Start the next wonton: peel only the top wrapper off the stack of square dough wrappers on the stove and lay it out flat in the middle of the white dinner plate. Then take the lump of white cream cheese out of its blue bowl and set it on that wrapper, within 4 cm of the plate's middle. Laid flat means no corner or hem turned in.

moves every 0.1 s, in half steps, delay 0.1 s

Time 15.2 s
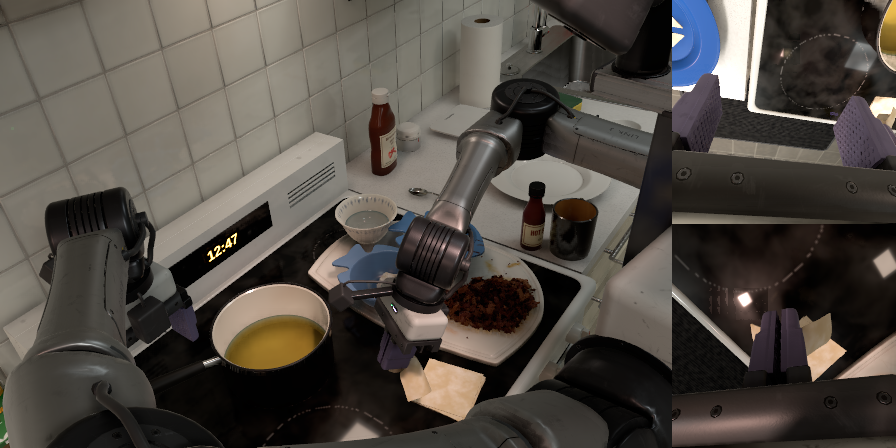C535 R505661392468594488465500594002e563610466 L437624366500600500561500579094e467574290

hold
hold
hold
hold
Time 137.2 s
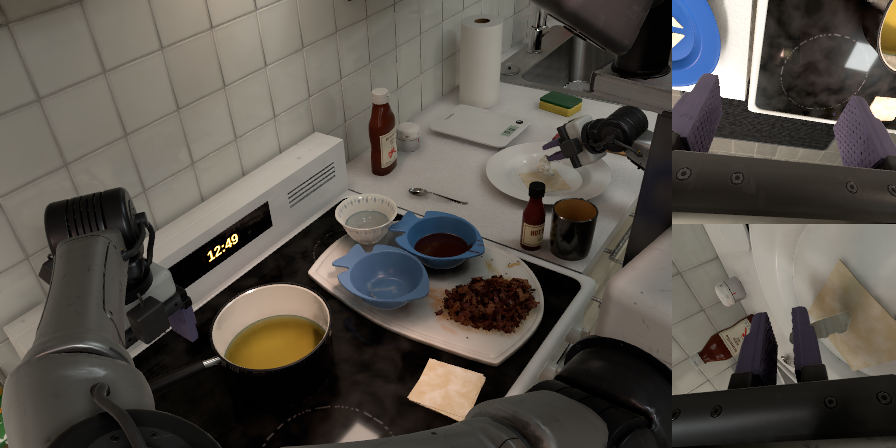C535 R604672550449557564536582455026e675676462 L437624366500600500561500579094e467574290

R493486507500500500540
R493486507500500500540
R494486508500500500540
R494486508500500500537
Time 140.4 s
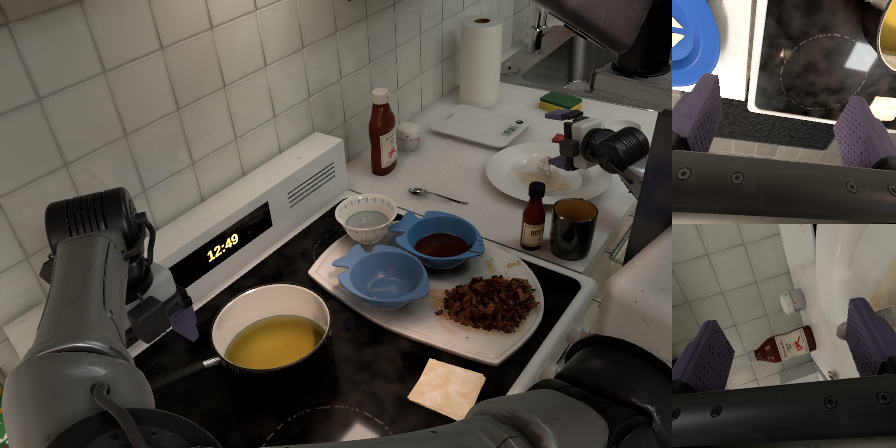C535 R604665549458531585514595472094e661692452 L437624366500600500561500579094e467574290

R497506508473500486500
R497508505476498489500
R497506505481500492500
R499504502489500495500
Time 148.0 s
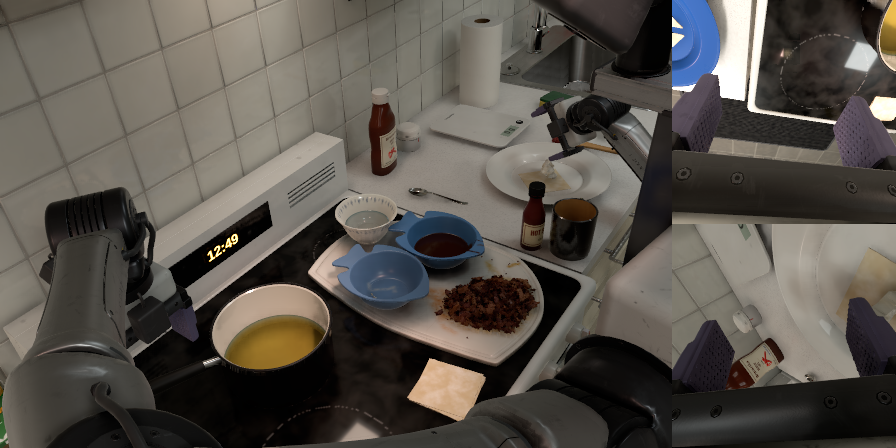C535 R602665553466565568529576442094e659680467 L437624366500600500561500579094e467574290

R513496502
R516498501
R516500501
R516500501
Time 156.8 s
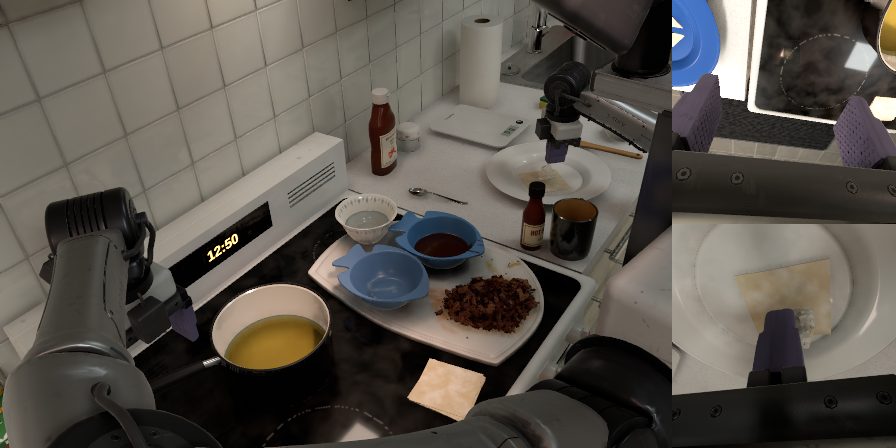C535 R605676542499600507510507401000e661654484 L437624366500600500561500579094e467574290

hold
hold
hold
hold
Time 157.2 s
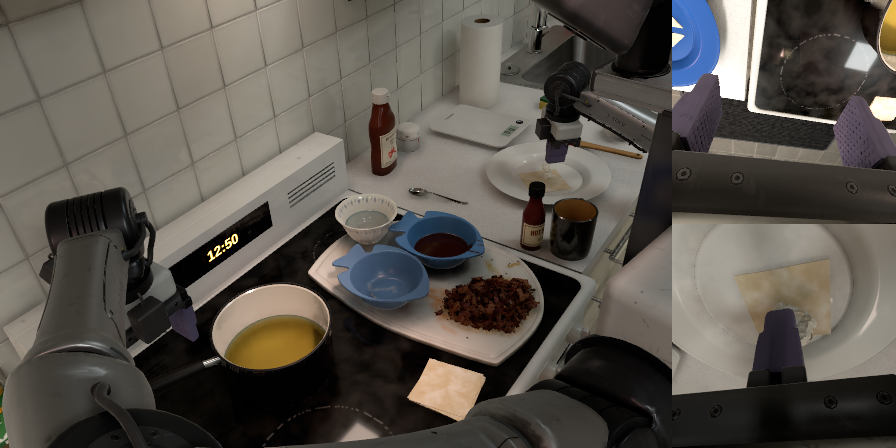C535 R605676542499600507510507401000e661654484 L437624366500600500561500579094e467574290

hold
hold
hold
hold
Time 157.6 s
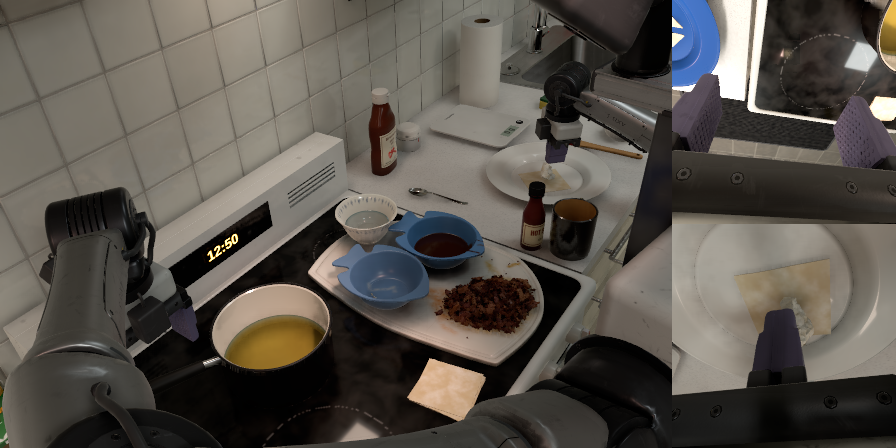C535 R605676542499600507510507401000e661654484 L437624366500600500561500579094e467574290

hold
hold
hold
hold
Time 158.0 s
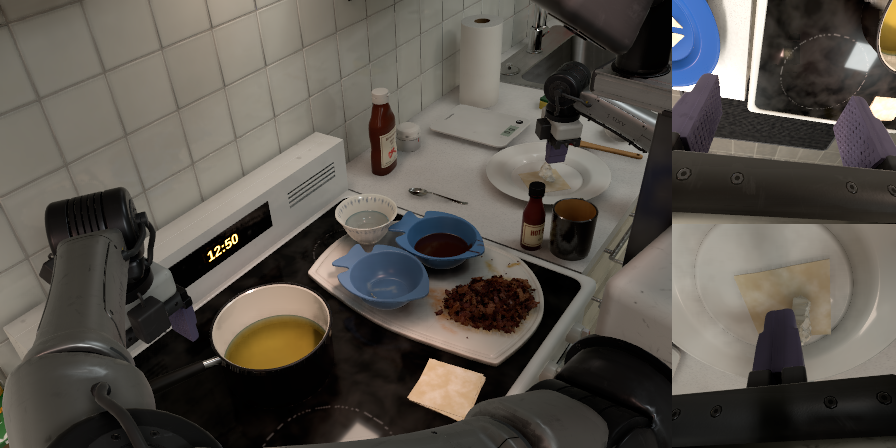C535 R605676542499600507510507401000e661654484 L437624366500600500561500579094e467574290

hold
hold
hold
hold
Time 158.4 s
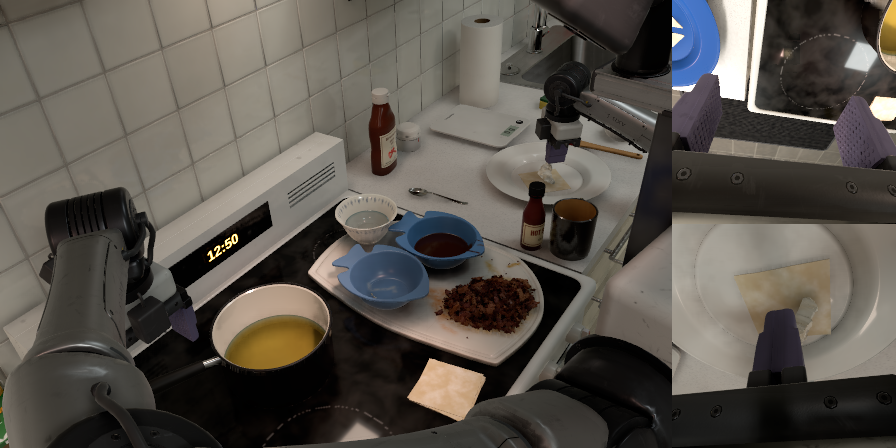C535 R605676542499600507510507401000e661654484 L437624366500600500561500579094e467574290

hold
hold
hold
hold
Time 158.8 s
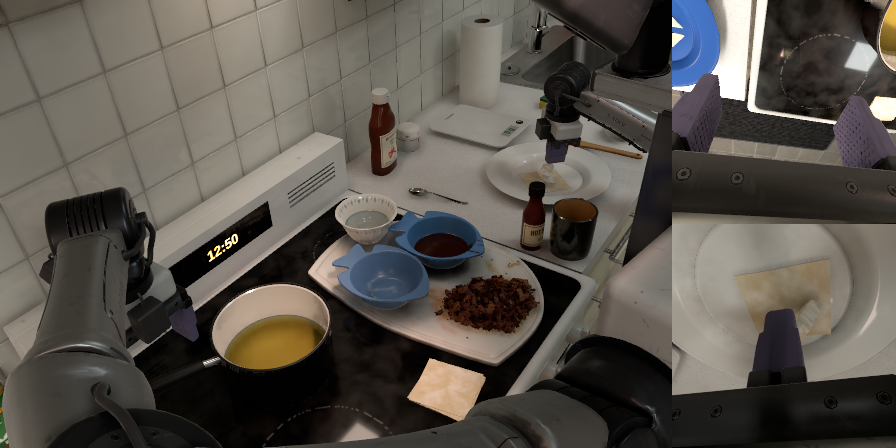C535 R605676542499600507510507401000e661654484 L437624366500600500561500579094e467574290

hold
hold
hold
hold
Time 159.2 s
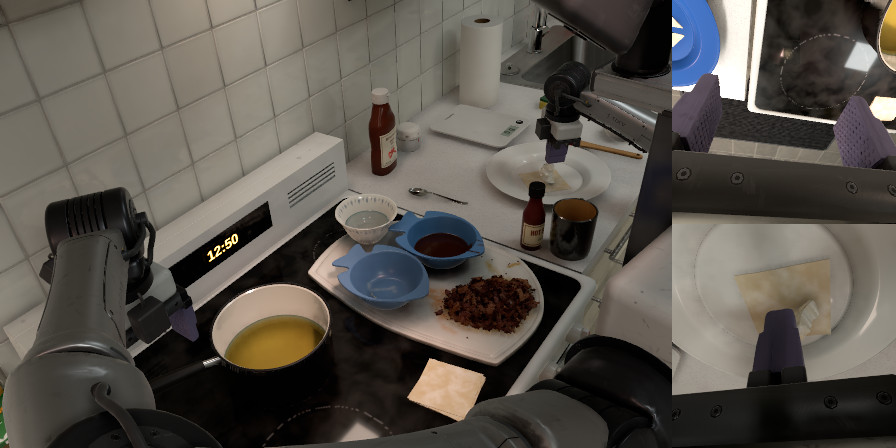C535 R605676542499600507510507401000e661654484 L437624366500600500561500579094e467574290

hold
hold
hold
hold
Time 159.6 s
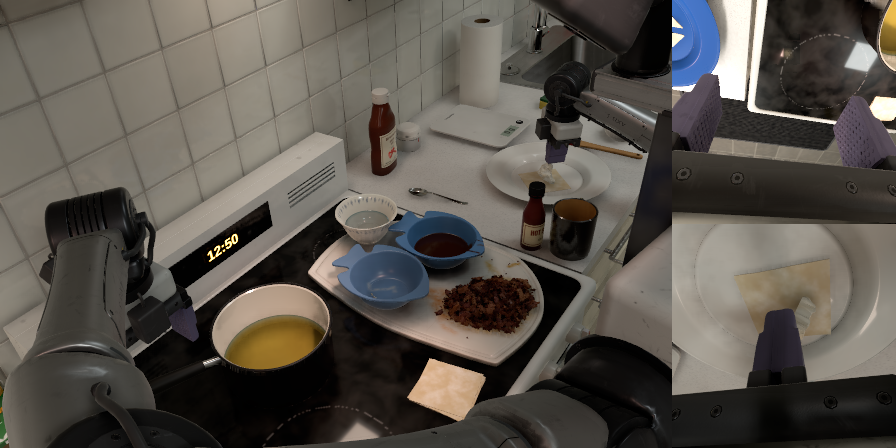C535 R605676542499600507510507401000e661654484 L437624366500600500561500579094e467574290

hold
hold
hold
hold
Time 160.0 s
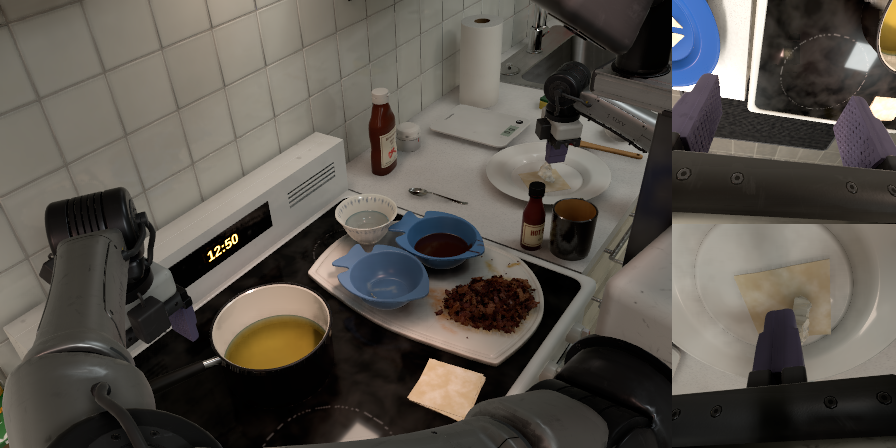C535 R605676542499600507510507401000e661654484 L437624366500600500561500579094e467574290

hold
hold
hold
hold
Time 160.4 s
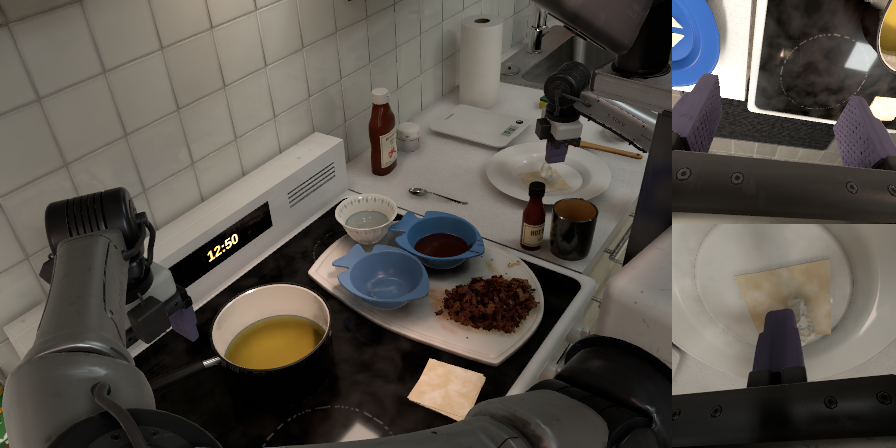C535 R605676542499600507510507401000e661654484 L437624366500600500561500579094e467574290

hold
hold
hold
hold
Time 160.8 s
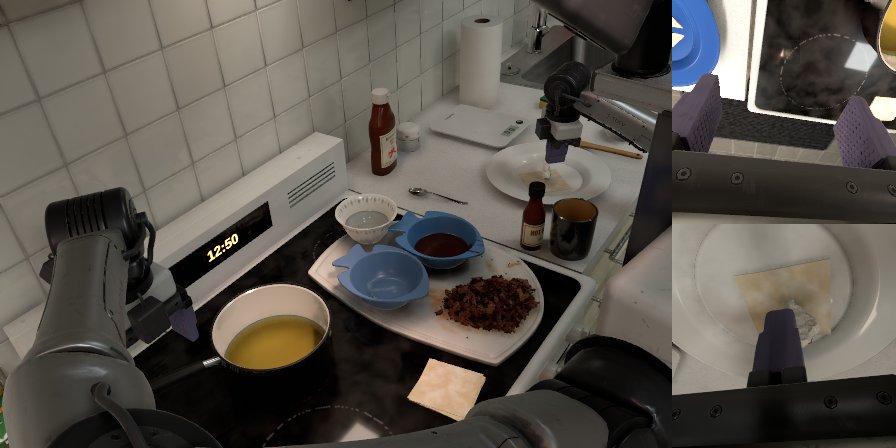C535 R605676542499600507510507401000e661654484 L437624366500600500561500579094e467574290

hold
hold
hold
hold
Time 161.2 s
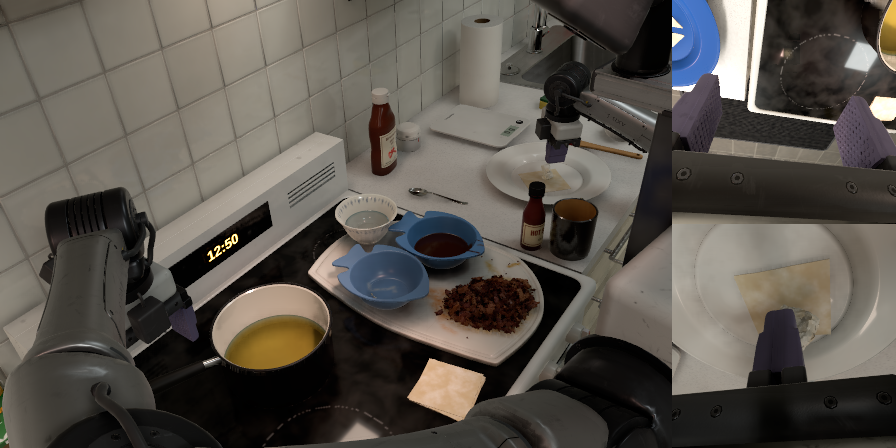C535 R605676542499600507510507401000e661654484 L437624366500600500561500579094e467574290

hold
hold
hold
hold
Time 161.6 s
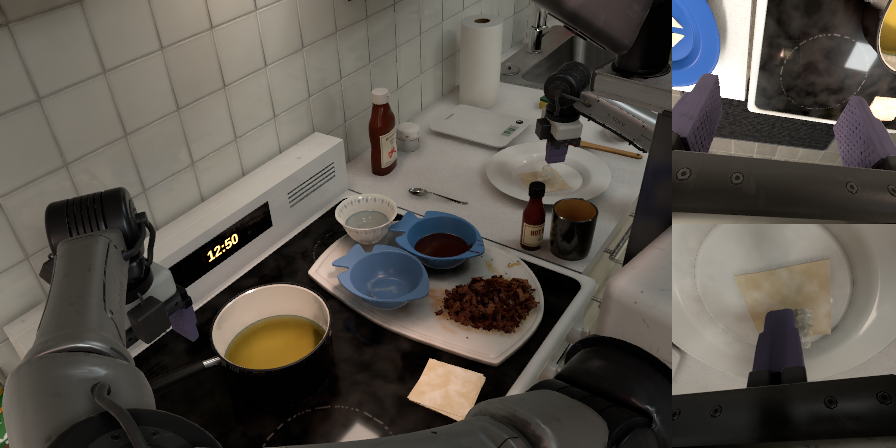C535 R605676542499600507510507401000e661654484 L437624366500600500561500579094e467574290

hold
hold
hold
hold
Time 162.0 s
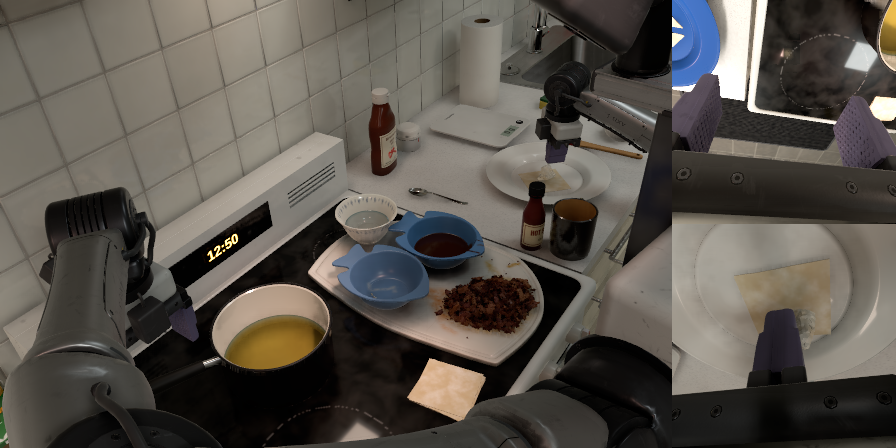C535 R605676542499600507510507401000e661654484 L437624366500600500561500579094e467574290

hold
hold
hold
hold
hold
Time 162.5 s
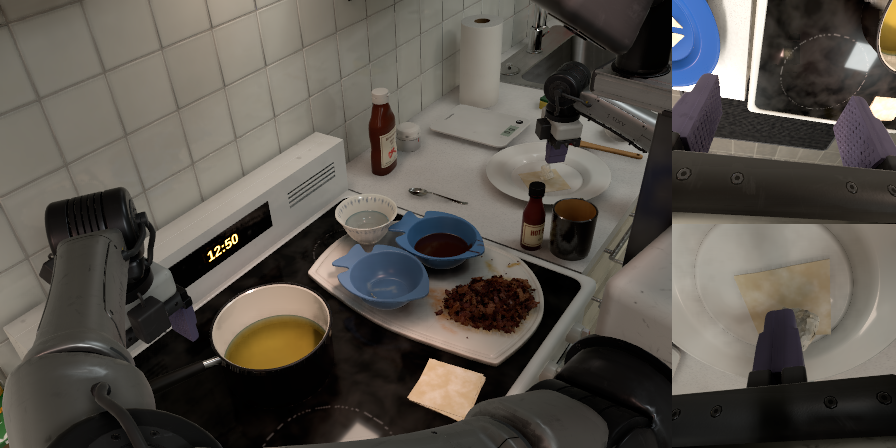C535 R605676542499600507510507401000e661654484 L437624366500600500561500579094e467574290

hold
hold
hold
hold
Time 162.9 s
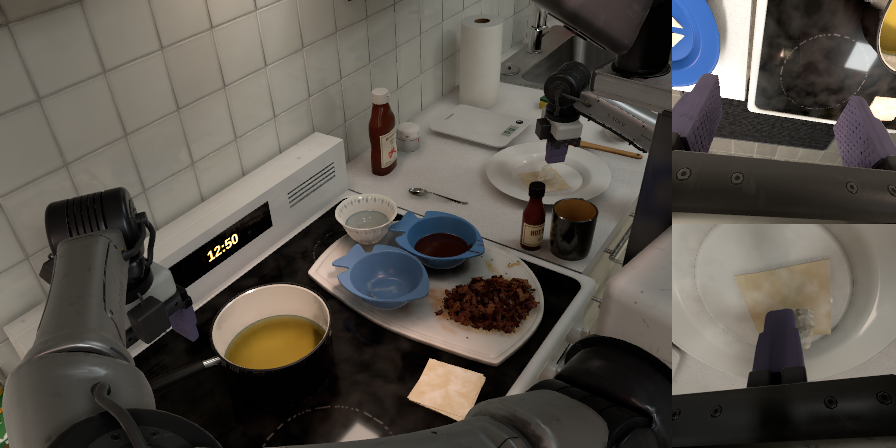C535 R605676542499600507510507401000e661654484 L437624366500600500561500579094e467574290

hold
hold
hold
hold
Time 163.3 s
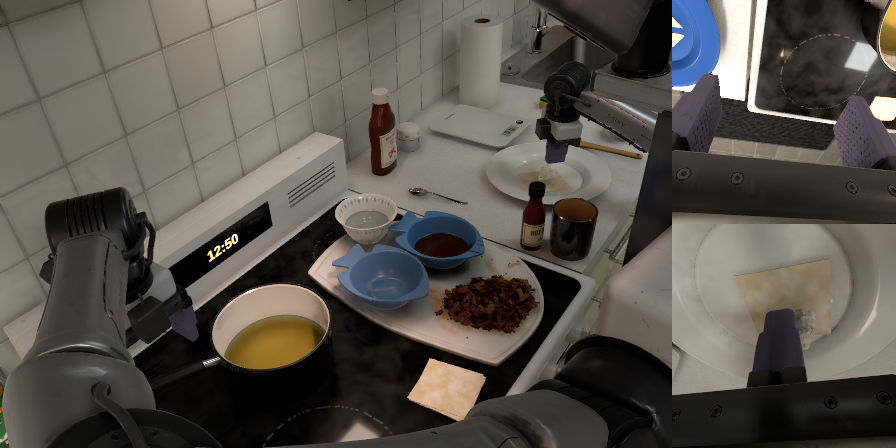C535 R605676542499600507510507401000e661654484 L437624366500600500561500579094e467574290

hold
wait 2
R500496500
R500494500e504486505
R500492500e509480504
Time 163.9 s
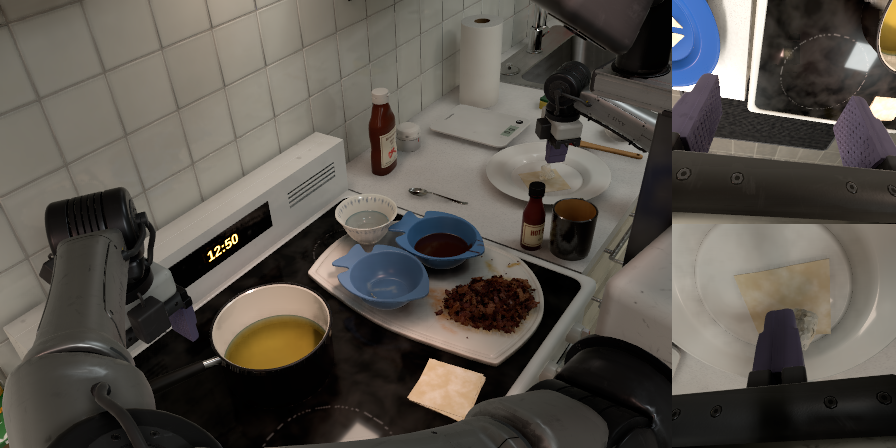C535 R605675542499600507510507401000e661653484 L437624366500600500561500579094e467574290

R502492501e509482504
R500494500
hold
hold
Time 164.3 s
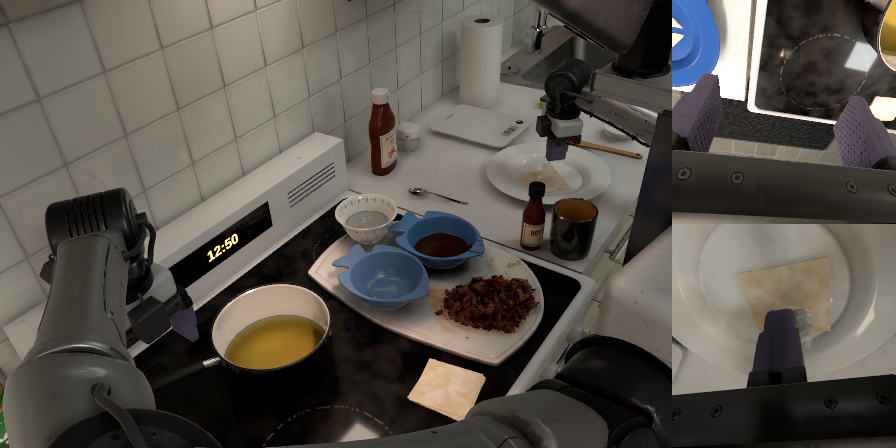C535 R605674542499600507510507401000e662651485 L437624366500600500561500579094e467574290

hold
hold
hold
hold
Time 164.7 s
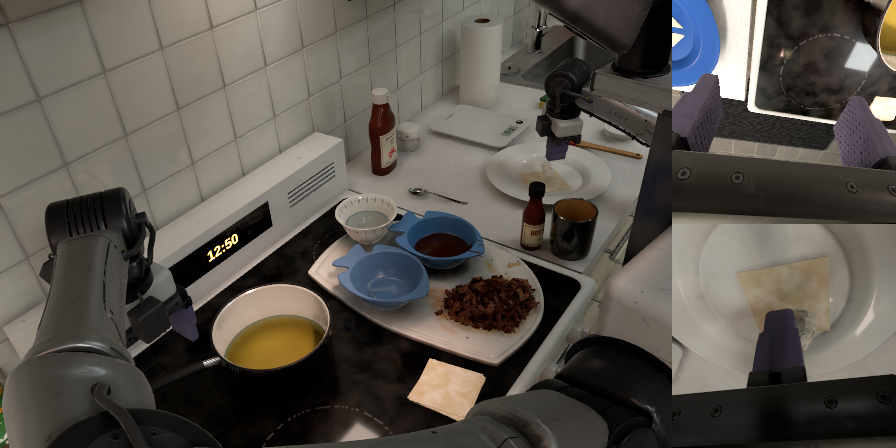C535 R605674542499600507510507401000e662651485 L437624366500600500561500579094e467574290

hold
R505500506
R511502512e508486503
R515502517e509480504
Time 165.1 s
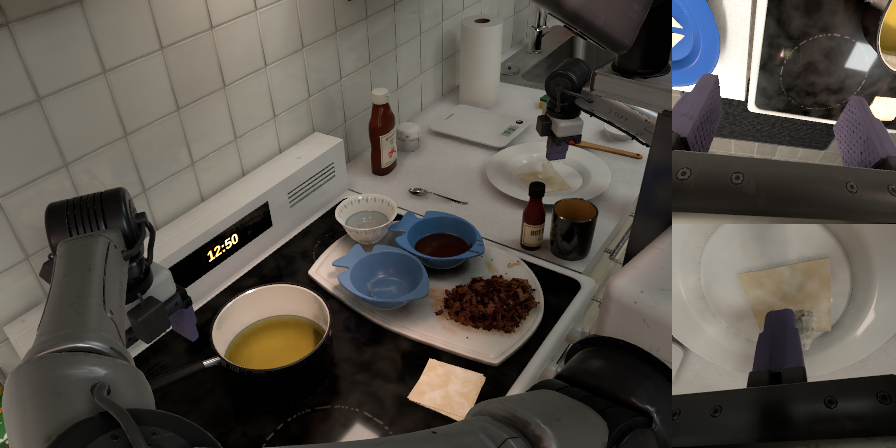C535 R606674543499600507510507401000e663650485 L437624366500600500561500579094e467574290

R516500518e508482503
R515502517
R513502516
R511502515
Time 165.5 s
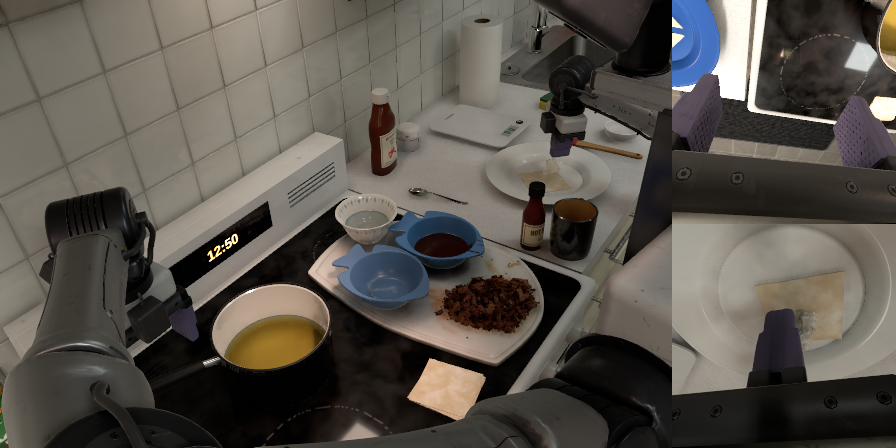C535 R609675547499600507510507401000e663647486 L437624366500600500561500579094e467574290

R511502512
R508506510
R505508506
R502508504
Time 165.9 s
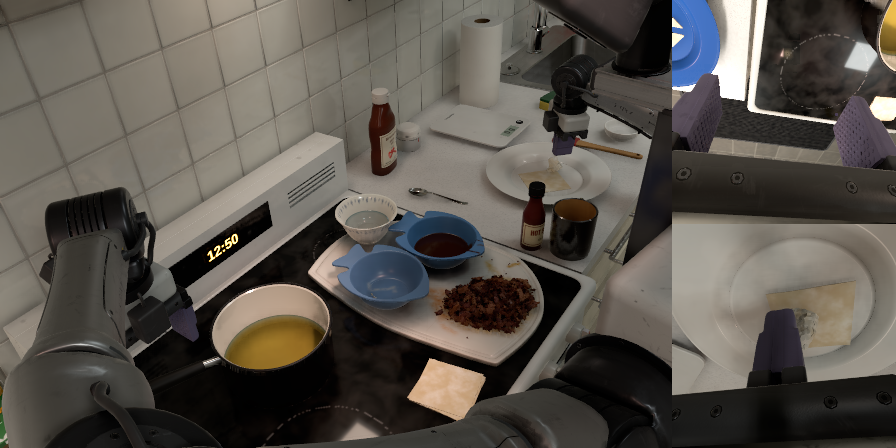C535 R611676549499600507510507401000e663647486 L437624366500600500561500579094e467574290

R502508501
R502506497
R501506491
R501506491
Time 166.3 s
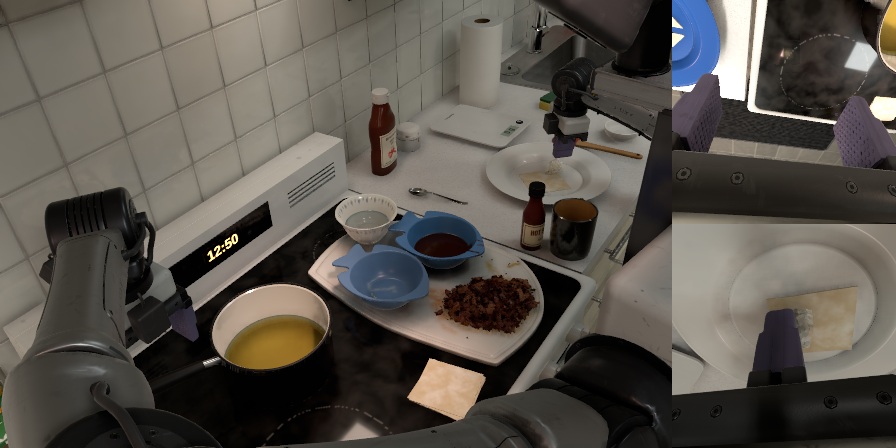C535 R611677548499600507510507401000e664648485 L437624366500600500561500579094e467574290

R498506492
R498506492
R500506493
R500506493
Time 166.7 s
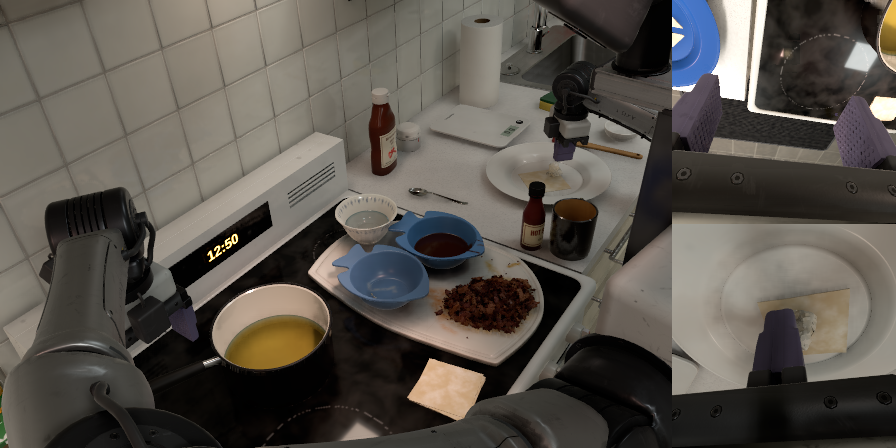C535 R611678547499600507510507401000e665648484 L437624366500600500561500579094e467574290

R499504494
R497504493
R496504495
R497502498
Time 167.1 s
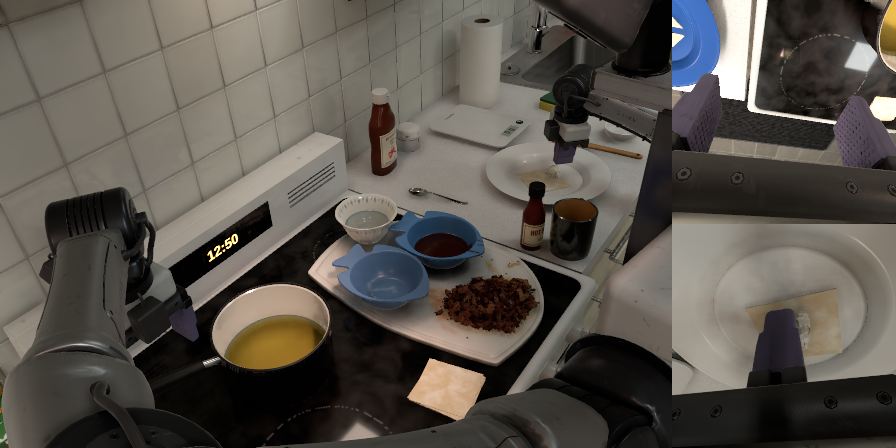C535 R610679545499600507510507401000e666649484 L437624366500600500561500579094e467574290

R496502499
hold
hold
hold
R497500501501494498500
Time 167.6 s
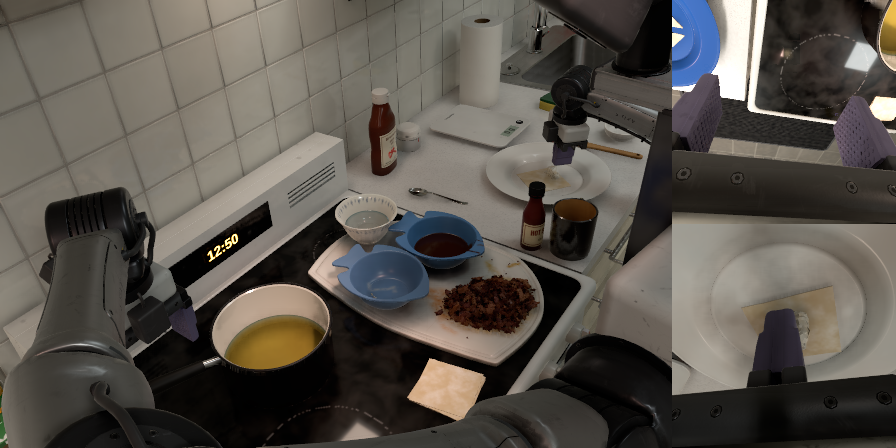C535 R610679545499600507510507401000e666649484 L437624366500600500561500579094e467574290

R493500503502488497500
R489502502501478496500
R486502503501470496500
R484500501502464494500
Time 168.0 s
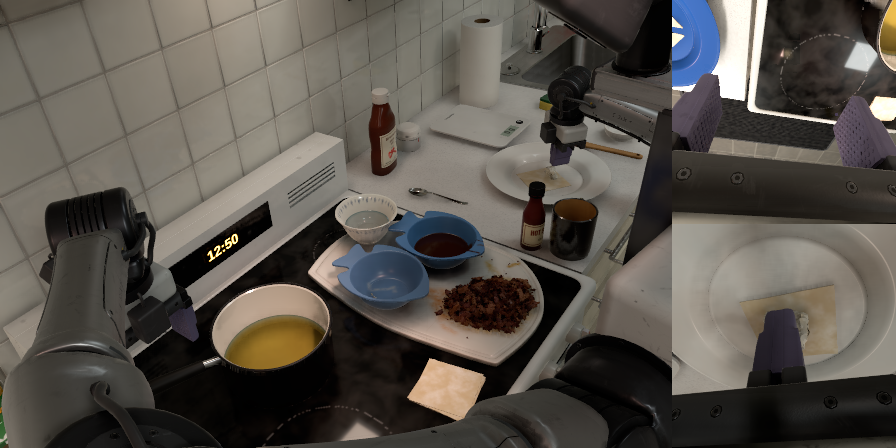C535 R608680546501600508524507403000e664649485 L437624366500600500561500579094e467574290

R486500503503462492500
R486502503504462491500
R485500504504462491500
R483502503505462493500
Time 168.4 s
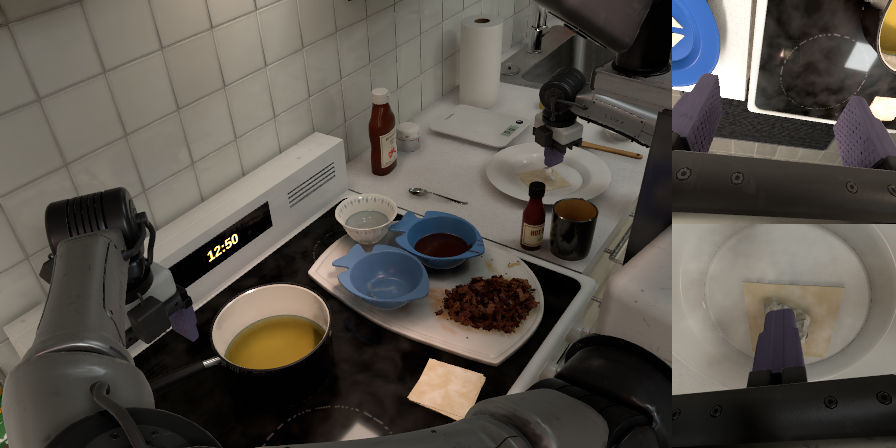C535 R605680546505599511550507413000e661648486 L437624366500600500561500579094e467574290

R484502501503462495500
R486504500503460495500
R484504501504460498500
R484504501503462499500
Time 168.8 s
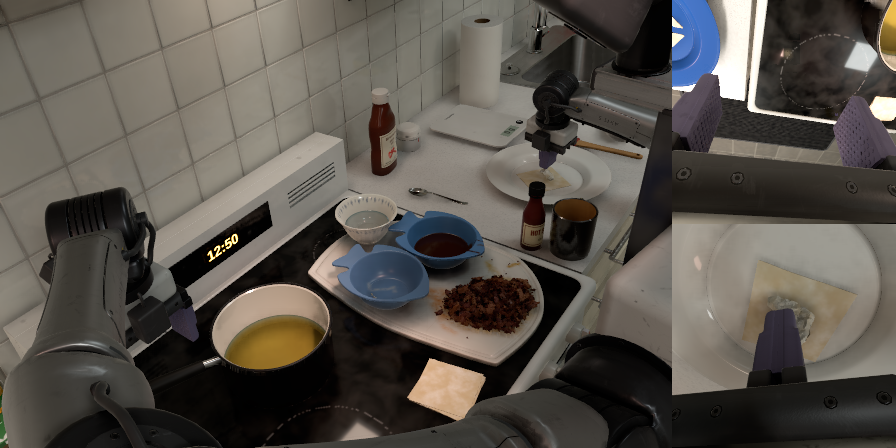C535 R602681547504599515572507431000e660648487 L437624366500600500561500579094e467574290

R487504501500462500500
R490502500500464500500
R493502500500468500500
R496502499500480500500
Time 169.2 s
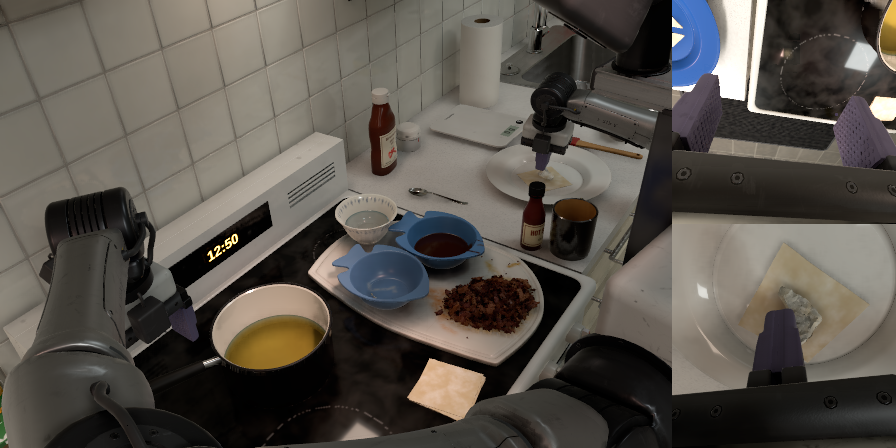C535 R600681547501599515587507452000e660647487 L437624366500600500561500579094e467574290

R497502501500492500500
hold
hold
hold
R497500498500490500500
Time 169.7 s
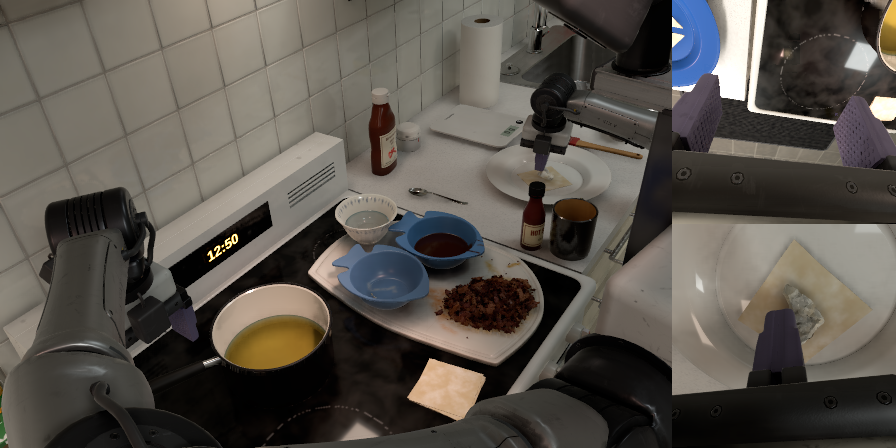C535 R599681547500599515589507455000e660647487 L437624366500600500561500579094e467574290

R494502498500480500500
R491504499500470500500
R490504500500464500500
R491502499502460501500
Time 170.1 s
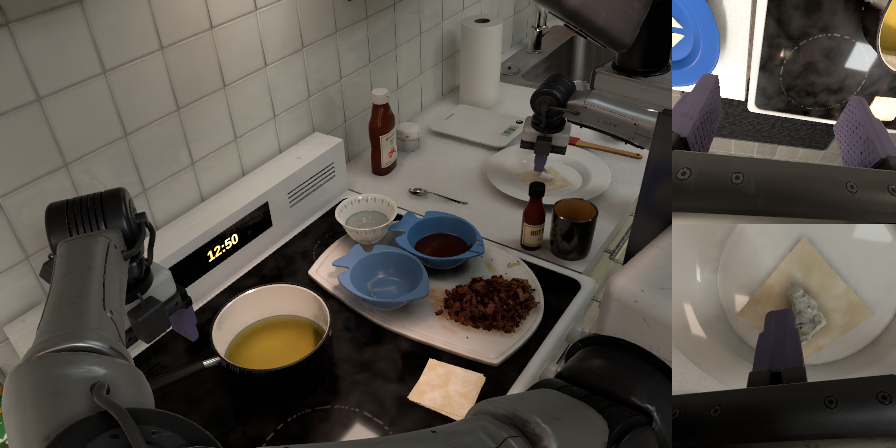C535 R598682546498599515595507469000e660647487 L437624366500600500561500579094e467574290

R489502498500460500500
R491502496500460500500
R491502496500460500500
R493504495500460500500
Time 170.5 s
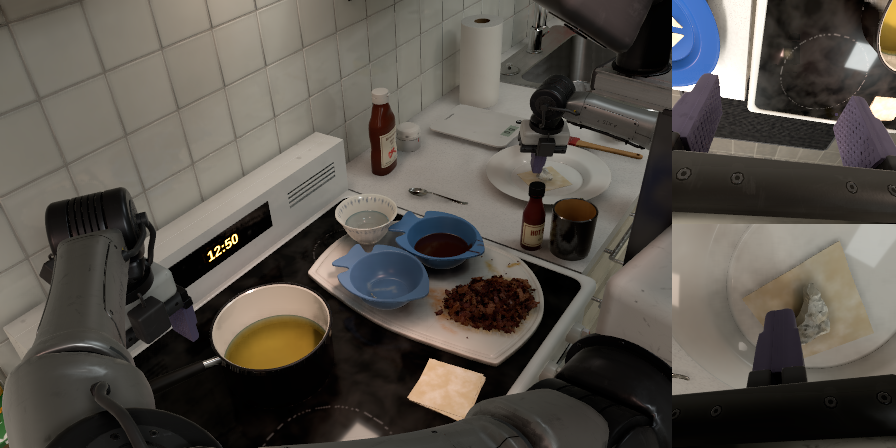C535 R596682546493599514600507498000e661647487 L437624366500600500561500579094e467574290

R493504495500460500500
R492502497500460500500
R492502497500460500500
R493502495500458500500
